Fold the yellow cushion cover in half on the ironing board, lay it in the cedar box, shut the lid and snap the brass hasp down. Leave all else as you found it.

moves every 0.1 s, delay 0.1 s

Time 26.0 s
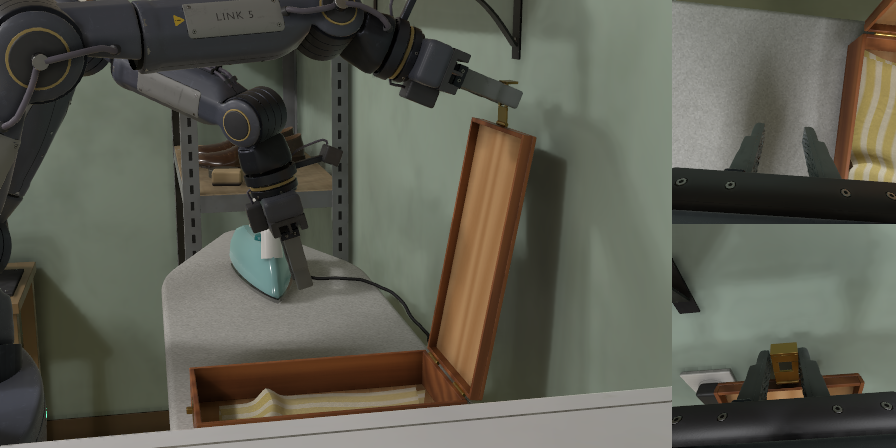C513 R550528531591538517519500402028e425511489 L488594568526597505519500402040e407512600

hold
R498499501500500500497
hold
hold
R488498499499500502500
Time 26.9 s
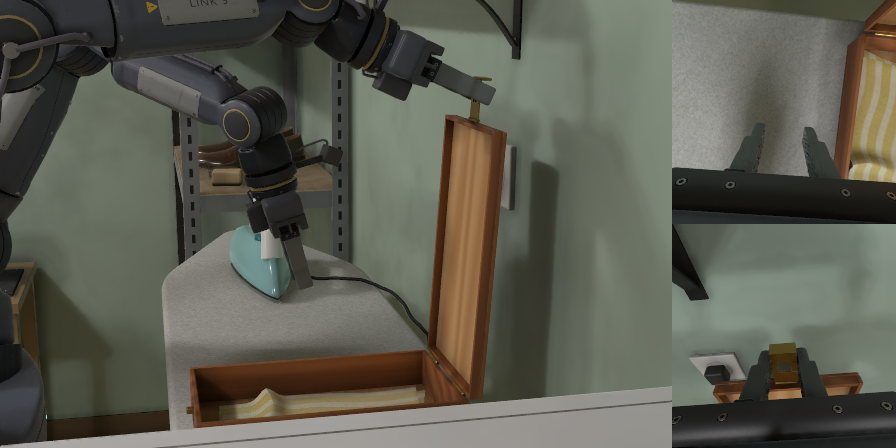C513 R537527529587546517519500402026e413506483 L488594568526597505519500402040e407512600

R445503490498500509500
R447507490498500508500
R446511491498500509500
R446516491498500509500
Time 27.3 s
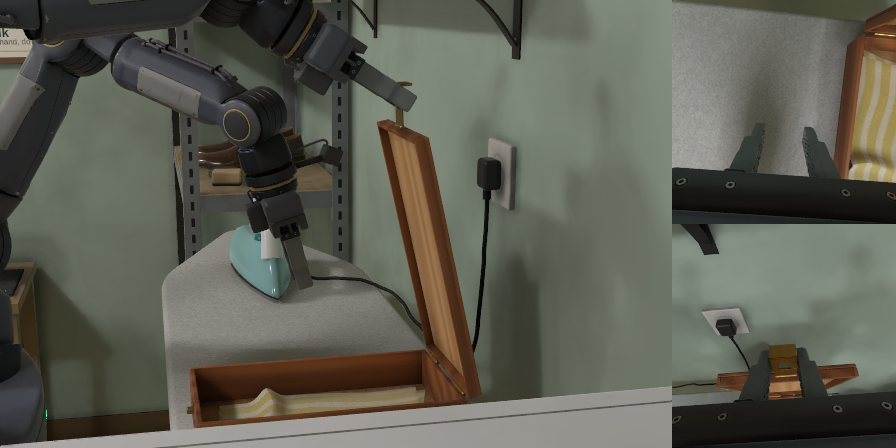C513 R514530524581556515518500402026e399503471 L488594568526597505519500402040e407512600

R449518491498500509500
R450522491498500510500
R452525491498500510500
R453529492498500510500
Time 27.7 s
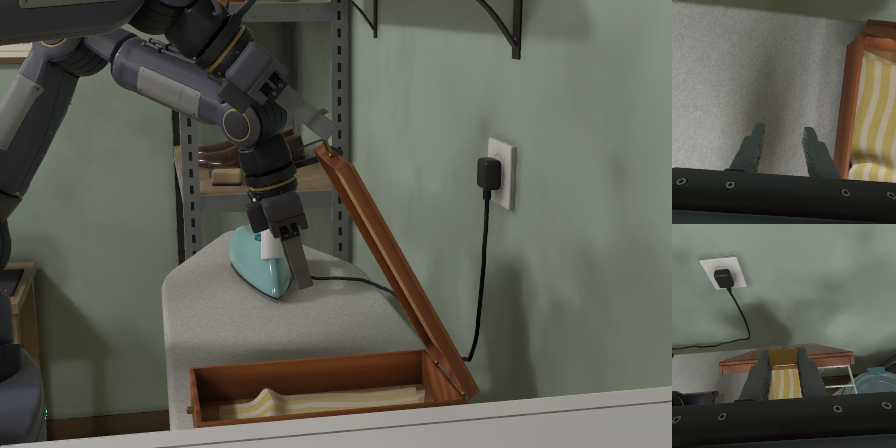C513 R492539520573567514518500402026e389505460 L488594568526597505519500402040e407512600

R454533493498500510500
R457535493498500510500
R461537494498500509500
R463540494498500509500
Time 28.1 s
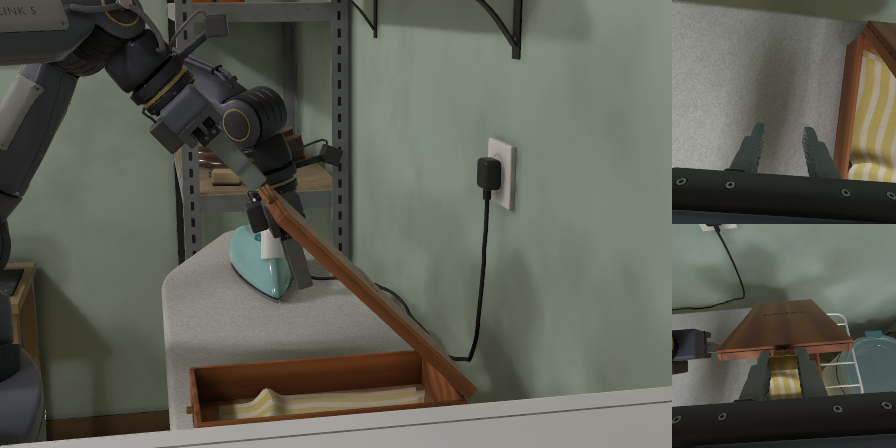C513 R473553517564576512518500402026e382508451 L488594568526597505519500402040e407512600

R465544494498500510500
R469546495498500510500
R473549496498500510500
R477549496498500509500
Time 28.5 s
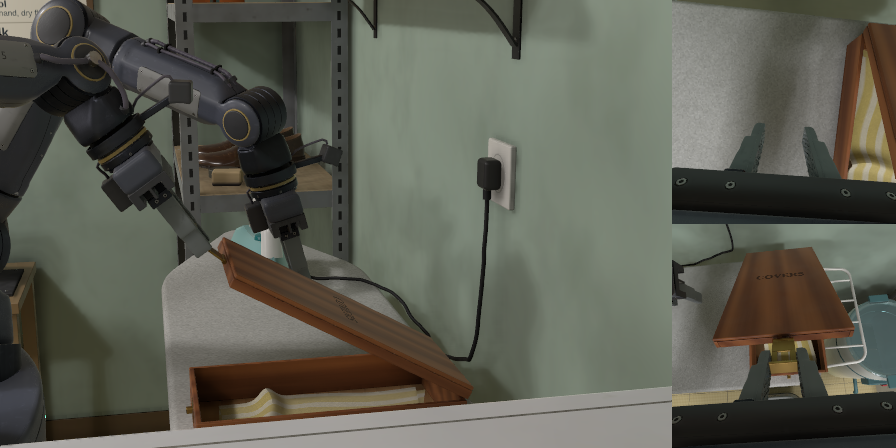C513 R459573514553584510518500402026e380510449 L488594568526597505519500402040e407512600

R480549496498500509500
R484549497498500509500 L500499492
R488547498498500508500 L503499477
R491540499498500507500 L506500465
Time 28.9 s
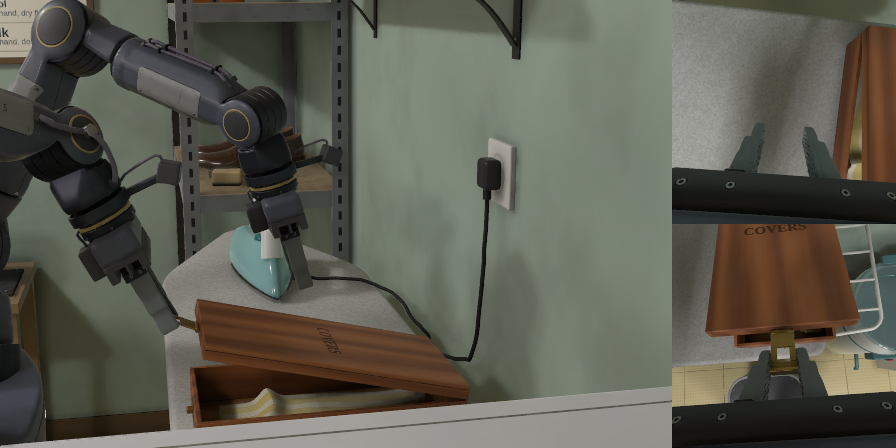C513 R451595513542590508518500402026e384507454 L488593565526597505519500402040e409513598

R494534499499500506500 L508500458
R496528499499500505500 L508500455
R497521500499500504500 L507501456
R498512500 L507504456
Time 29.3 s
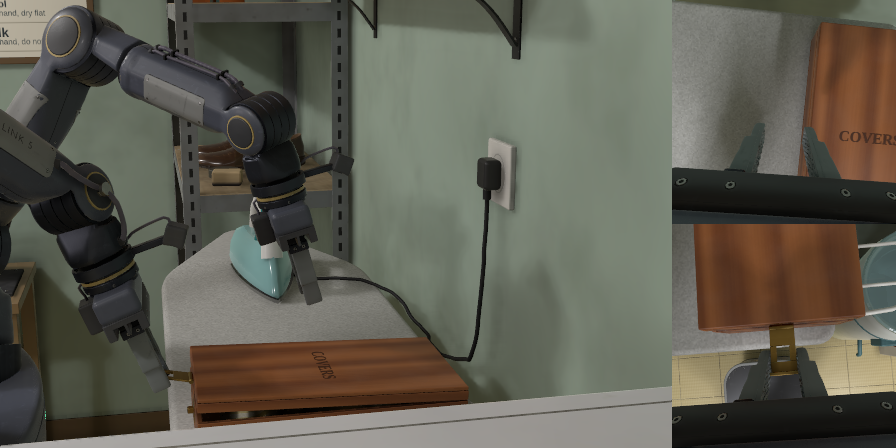C513 R449609512534594506518500402026e392504462 L492594547526597505519500402040e416517586

R499505500 L507508457e518516473
L506510463
L504511474
L502509483
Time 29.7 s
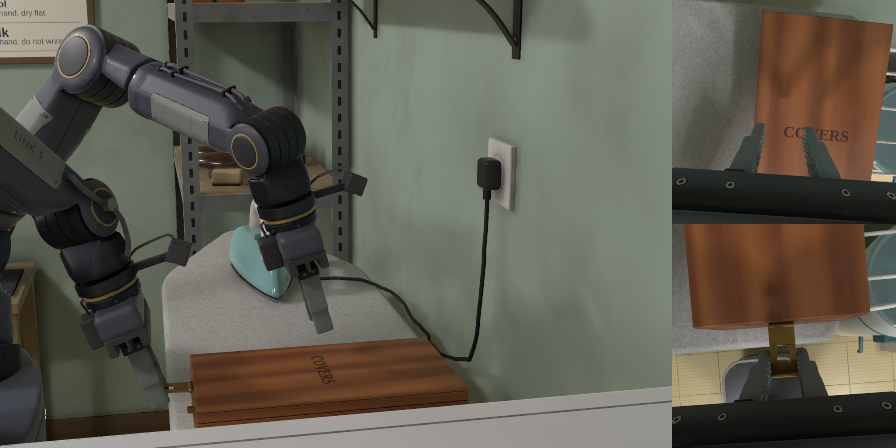C513 R448612512533594506518500402026e393504463 L495598530525597505519500402040e422523575

L501504492
hold
hold
R500499500500500501510 L498505501
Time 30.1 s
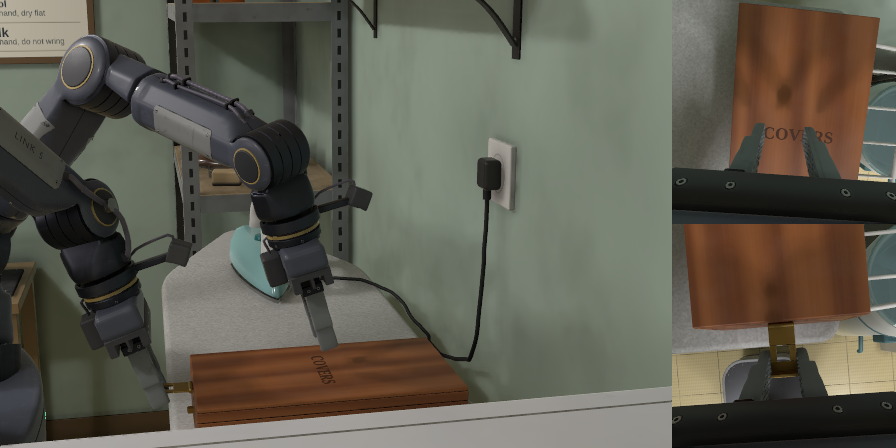C513 R448612512533594506518500402026e393504463 L496600526526597505519500402040e423524573

L499511501
L499513501
R499497500 L499513501
R496486500499500502500 L499512501
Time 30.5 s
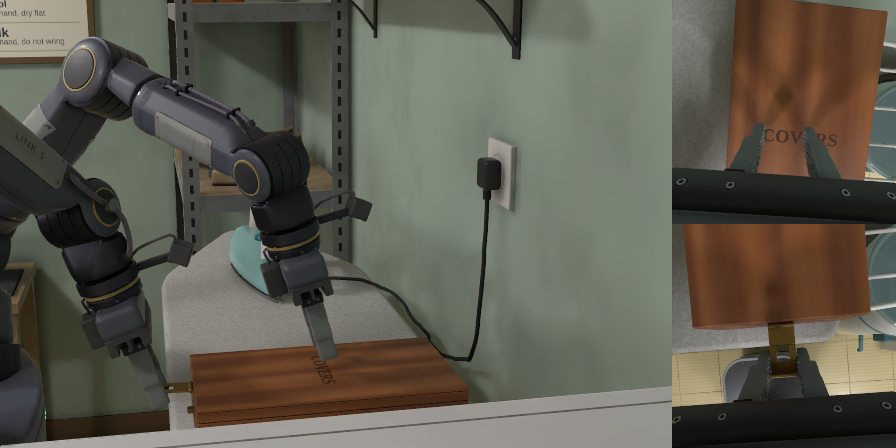C513 R449612512532594506518500402036e392504463 L496604526526597505519500402040e424525573

R492475500498500505500 L499511501
R491473500499500506500
R492477499499500506500 L499509501
R496487500
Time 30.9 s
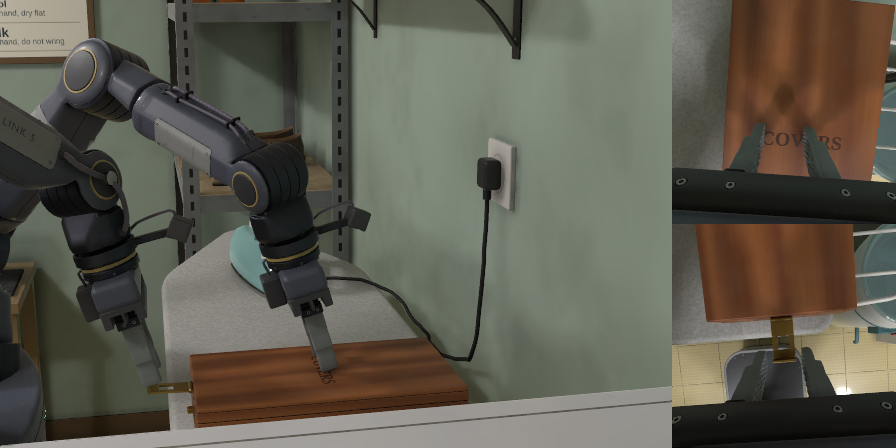C513 R446602512526596505518500402036e387505457 L496606526526596505519500402040e424526573

R499495501
hold
hold
R499500500500500500464
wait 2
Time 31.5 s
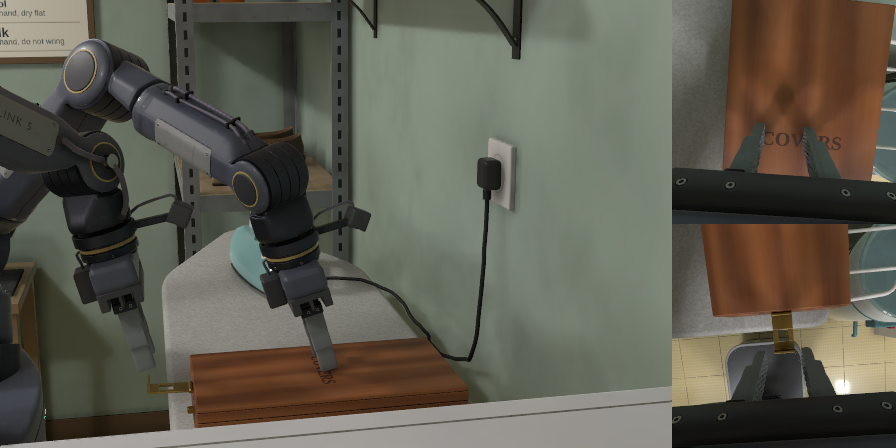C513 R445600512524597504518500402036e386506457 L496606526526596505519500402040e424526573

hold
hold
hold
hold
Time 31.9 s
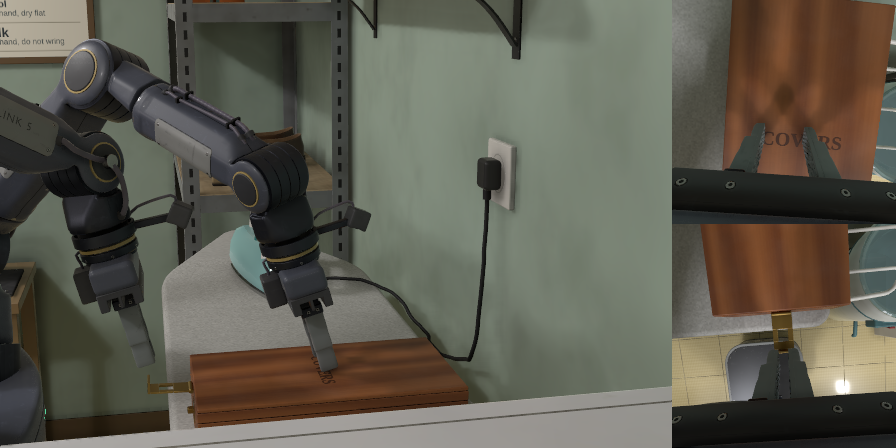C513 R445600512524597504518500402000e386506457 L496606526526596505519500402040e424526573

hold
R500501501
R500511500
R500521500
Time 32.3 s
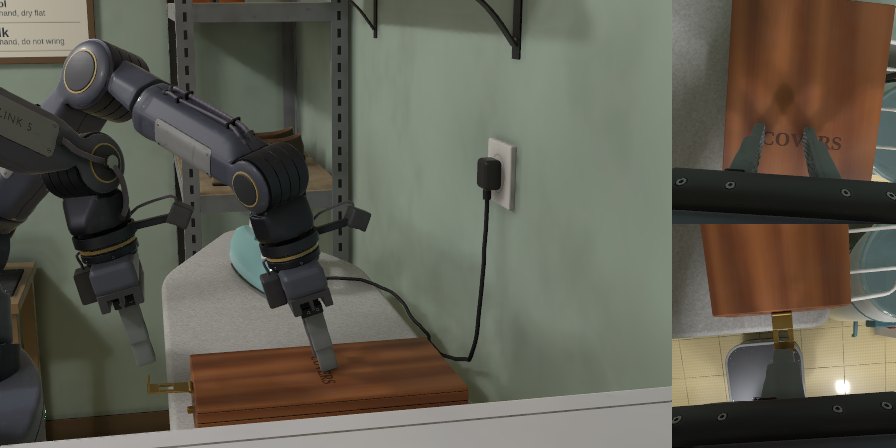C513 R445602512524597504518500402000e387505458 L496606526526596505519500402040e424526573

R500527501
R500528501
R501527500
R503525501e519497523
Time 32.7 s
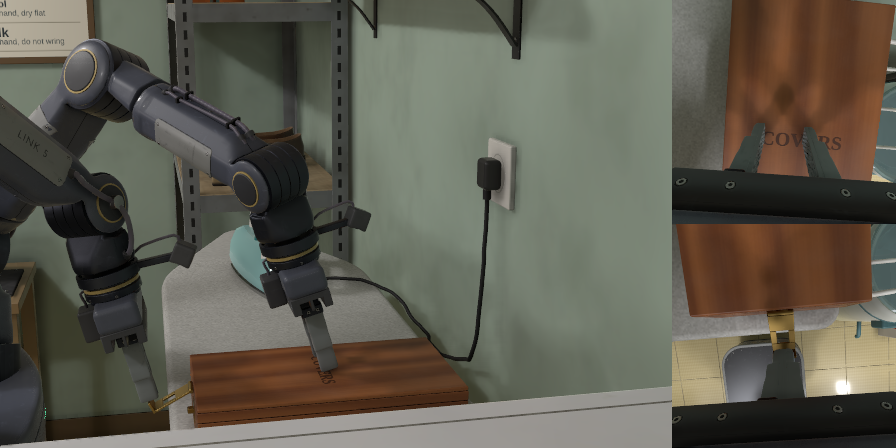C513 R446614512524597504518500402000e395504466 L496606526526596505519500402040e424526573

R508521502
R512515503
R511508502
R510502502
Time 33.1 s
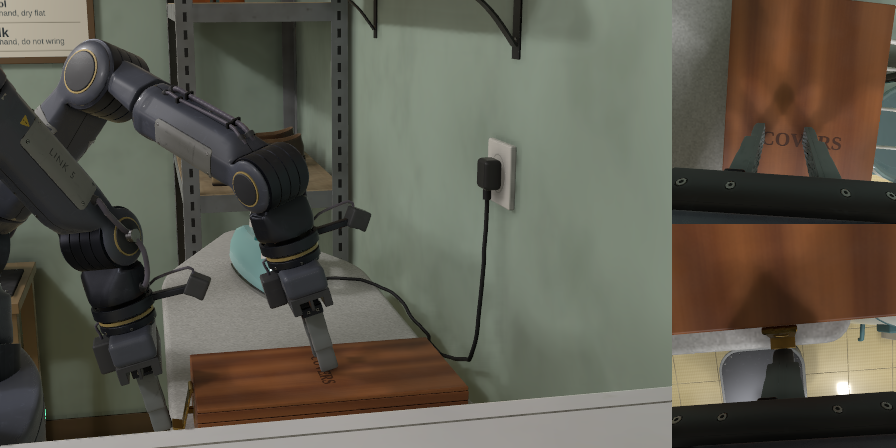C513 R450621513524597504518500402000e403503474 L496606526526596505519500402040e424526573

R509499502
R509498502
R507498502
hold
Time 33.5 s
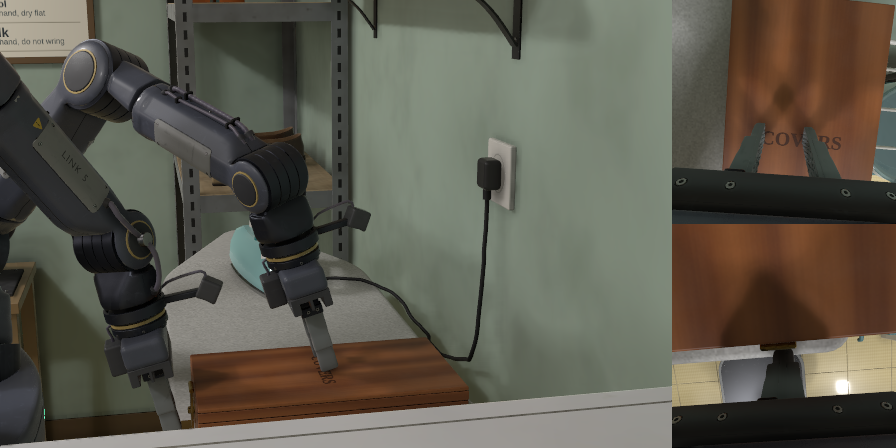C513 R452622512522597504518499402000e405504475 L496606526527596505519500402040e424526572

hold
R490490500501500498540
R477481498501500499540 L498506501
R474469495500500501540 L498490501
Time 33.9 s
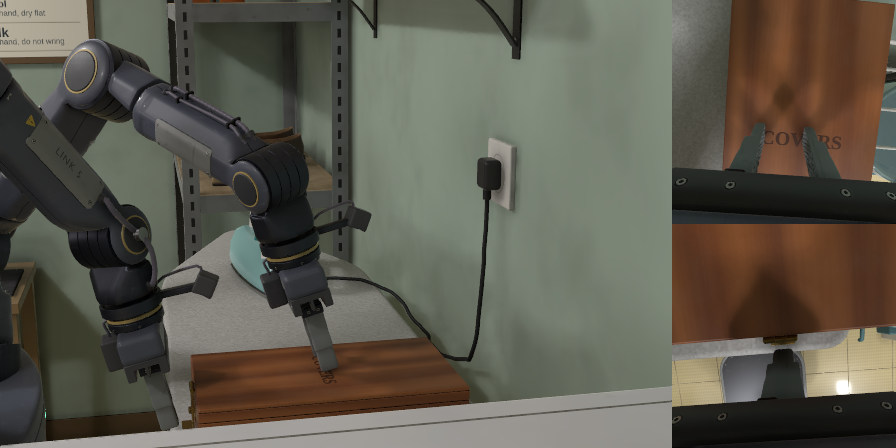C513 R447618512523597504518500402000e399503470 L496606526526596505519500402040e424526572

R481457497499500502540 L498472503
R488451499499500503540 L494455508
R493453500499500503540 L488454516
R496459501500500503500 L483458525
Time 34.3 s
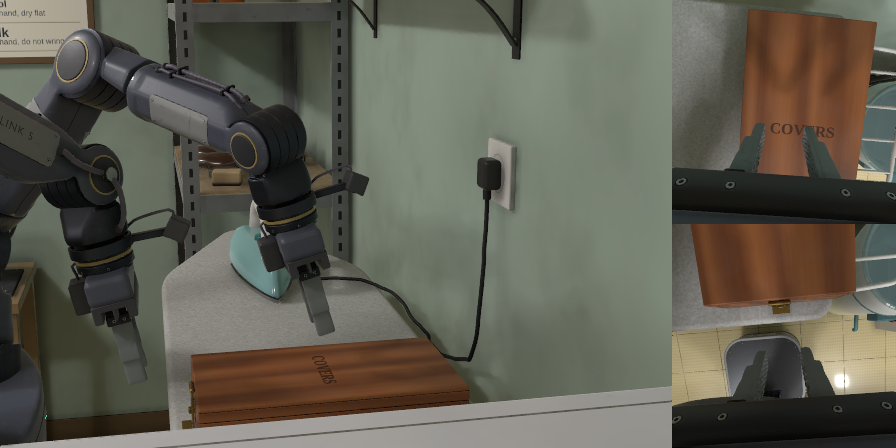C513 R442598511520598504518500402049e385506455 L494590530526596505519500402040e419520577

R498469501500500503500 L480465530
R498483501 L481473528
R498494501 L484481522
R499499500 L491489512
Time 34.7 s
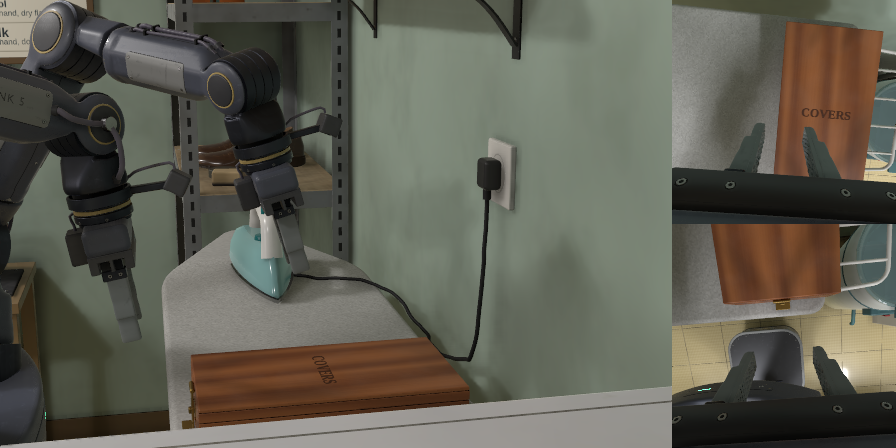C513 R441590511517598504518501402060e383507453 L486578541526596504519499402040e409512587

hold
L499500500
hold
hold
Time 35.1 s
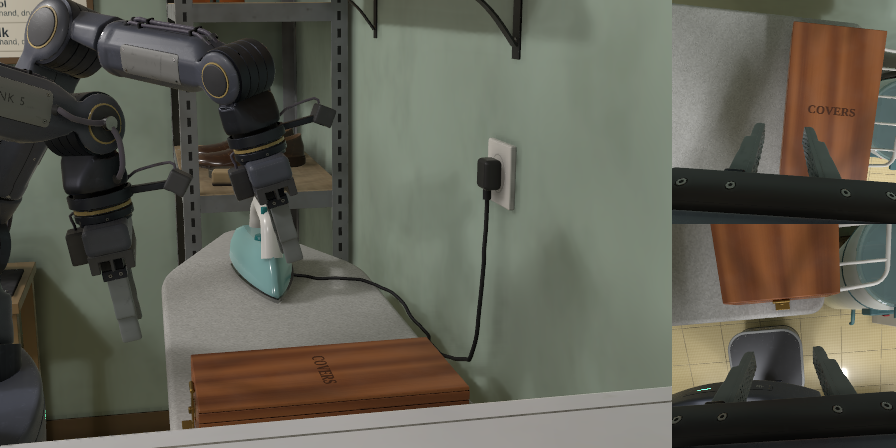C513 R442590511517598504518501402060e383507453 L485577542526597505519500402040e409512587

hold
hold
hold
hold
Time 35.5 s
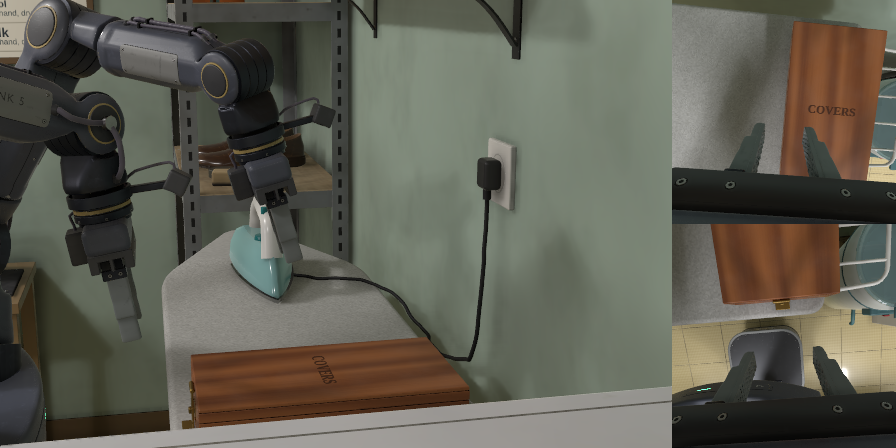C513 R442590511517598504518500402060e383507453 L485577542526597505519500402040e409512587

hold
hold
hold
hold
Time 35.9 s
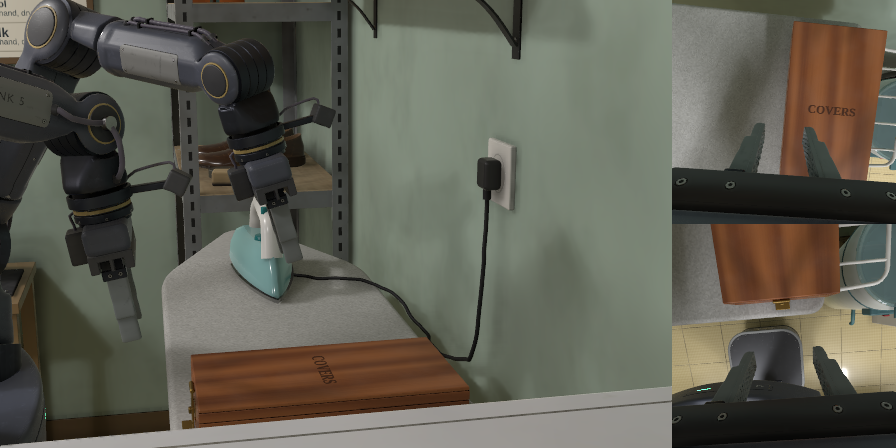C513 R442590511517598504518500402060e383507453 L485577542526597505519500402040e409512587

done
